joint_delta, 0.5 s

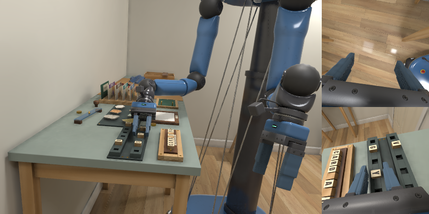R joints -12 3 91 42 -60 124, 540 16 44, 42 68 -60, 85 -53 0, 36. L joints 39 3 113 7 -98 114, 429 460 86, 31 9 -95, -45 -87 -23, 94. Torso joints 707. Base. Camera 896 736 348, -50 -83 -25, -86 50 7

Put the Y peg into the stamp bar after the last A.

R500500499500500500464 B500500500
